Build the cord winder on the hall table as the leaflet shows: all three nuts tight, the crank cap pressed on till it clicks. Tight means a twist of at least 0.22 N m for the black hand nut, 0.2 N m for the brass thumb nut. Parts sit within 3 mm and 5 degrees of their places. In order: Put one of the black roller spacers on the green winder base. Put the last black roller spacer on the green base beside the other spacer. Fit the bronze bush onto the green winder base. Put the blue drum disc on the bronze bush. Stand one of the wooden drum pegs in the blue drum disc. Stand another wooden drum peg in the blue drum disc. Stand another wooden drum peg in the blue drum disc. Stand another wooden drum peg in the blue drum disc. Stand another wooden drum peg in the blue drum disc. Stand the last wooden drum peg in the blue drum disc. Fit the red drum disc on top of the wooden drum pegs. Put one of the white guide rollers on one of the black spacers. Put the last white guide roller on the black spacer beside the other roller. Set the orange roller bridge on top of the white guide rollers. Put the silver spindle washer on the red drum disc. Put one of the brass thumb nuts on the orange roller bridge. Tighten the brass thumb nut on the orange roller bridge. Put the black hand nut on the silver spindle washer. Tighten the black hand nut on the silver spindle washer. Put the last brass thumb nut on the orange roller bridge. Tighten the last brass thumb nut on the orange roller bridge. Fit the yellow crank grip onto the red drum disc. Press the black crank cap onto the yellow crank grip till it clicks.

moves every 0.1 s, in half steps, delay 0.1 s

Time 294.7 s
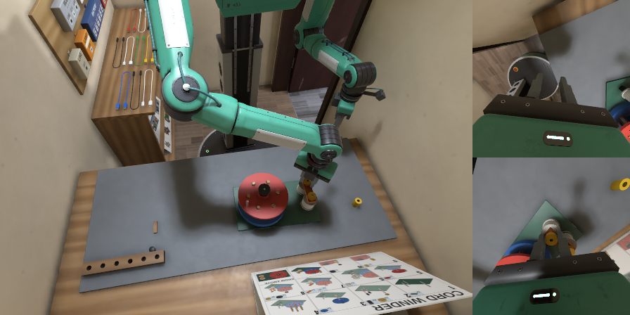C557 R556689347500600500572500431025e467607359 L592685408500600500463500407035e570651497

R496498500500614500500
R496498500500612502500
R496498500500612502500
R496498500500614500500
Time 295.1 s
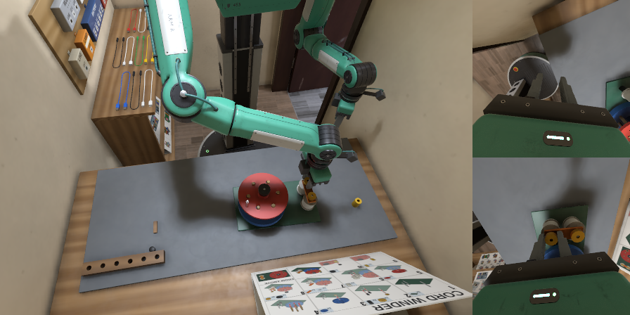C557 R556688347500600500498500400025e467613362 L592685408500600500464500407035e570651497

R496498500500614500500
R496498500500612500500e501534526
R496498500500614500500
R498498502500614500500
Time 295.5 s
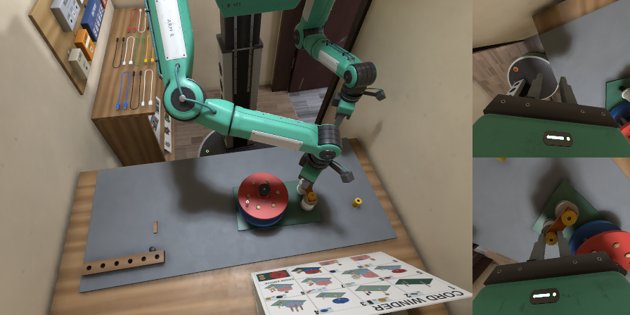C557 R556688347500600500425500434025e466619368 L592686408500600500463500407035e570651497

R498498502500610500500
R498498502500588500500
R498498502500562500500
R498498502500532500500
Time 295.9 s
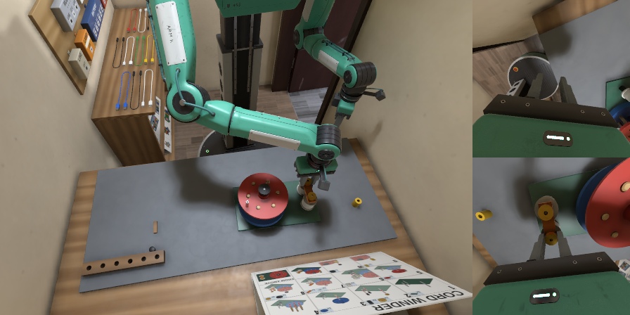C557 R556688347500600500400500499025e467624372 L592685408500600500463500407035e570651497

R498498502500512500500
hold
hold
R498498502500478500510
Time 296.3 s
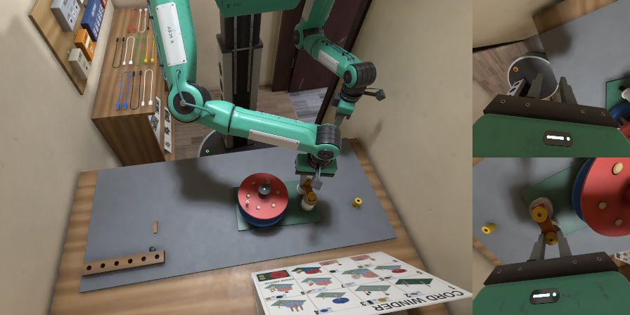C557 R556688347500600500400500509025e467625373 L592685408500600500463500407035e570651497

R498498502500454500500
R498498502500424500500
R498498502500400500500
R498498500500388500500
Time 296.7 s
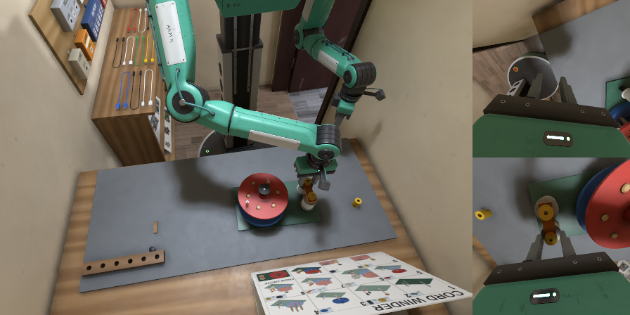C557 R556688347500600500405500468035e466620368 L592685408500600500463500407035e570651497

R500498502500386500500e503472478
R500498502500386500500
R500498502500388500500
R498498502500388500500
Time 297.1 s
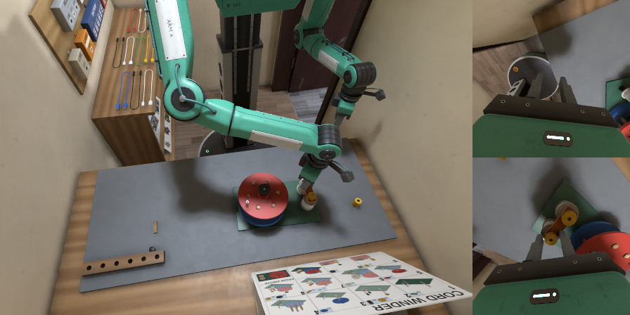C557 R556689347500600499459499409035e467614364 L592685408500600500463500407035e570651497

R498498502500386498500
R498496502502388498500
R498496502500386500500
R500498502500386500500
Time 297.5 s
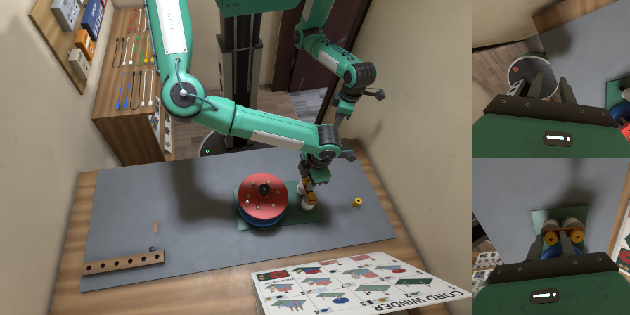C557 R556689347500600500540500408035e467607359 L592685408500600500463500407035e570651497

R500498502500386500500e507480489
R498498502500386500500
R498498502500386500500
R500498502500388500500
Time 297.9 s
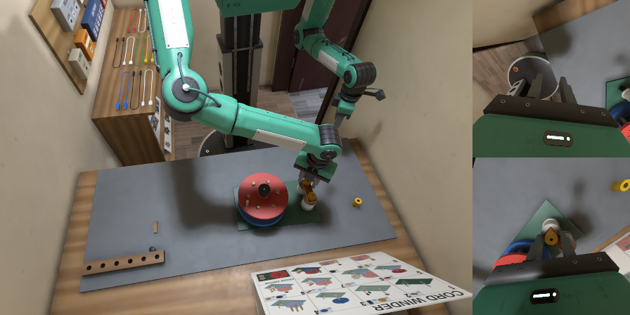C557 R556689347500600500595500468035e469603356 L592685408500600500463500407035e570651497

R500498502500388500500
R498498502500386500500
R498496500500386500500
R498498502500388500500
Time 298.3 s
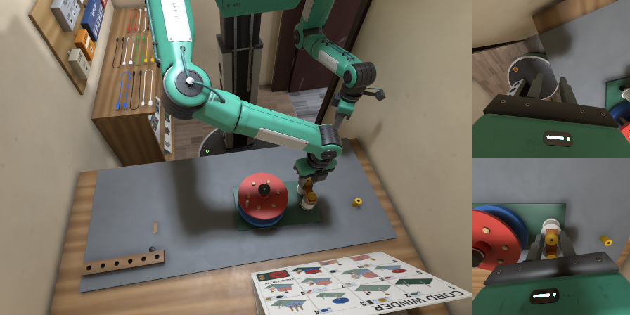C557 R556689347500600500587500549035e470597354 L592685408500600500463500407035e570651497

R498498502500392500500
R498498502500412500500
R498496500500442500487
R500498502500488500500
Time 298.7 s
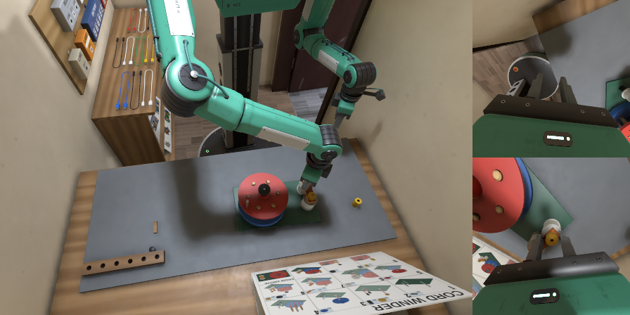C557 R556689347500600500535500594035e472594353 L592685408500600500463500407035e570651497

R500498502500532500500
R498498500500574500500e495520507
R498498500500602500500
R498498500500614500496
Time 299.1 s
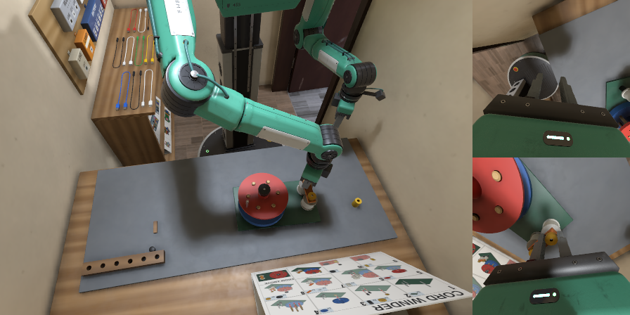C557 R556689347500600500562500578025e471597354 L592685408500600500463500407035e570651497

R498498500500614500500
R498498500500612500500
R498500500500614500500
R498500500500614500500
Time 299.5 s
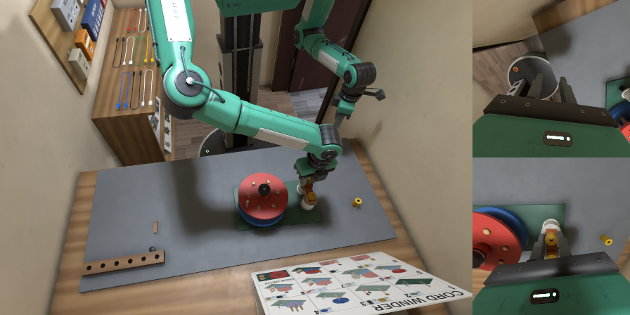C557 R556689347500600500600500507025e469601356 L592685408500600500463500407035e570651497

R498500500500614500500
R498500500500614500500
R496500500500614500500e494532517
R496500500500612500500
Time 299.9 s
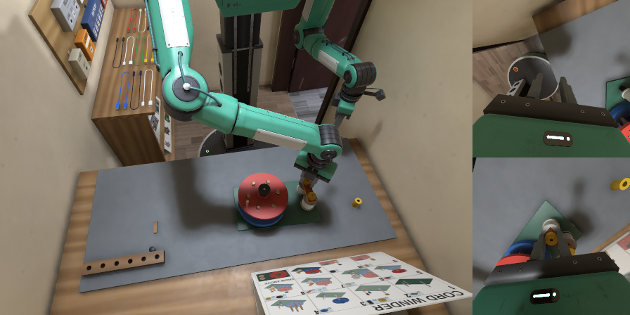C557 R556689347500600500572500431025e468606358 L592685408500600500463500407035e570651497

R496500500500614500500
R496500500500614500500
R496500500500614500500
R496500500500614500500
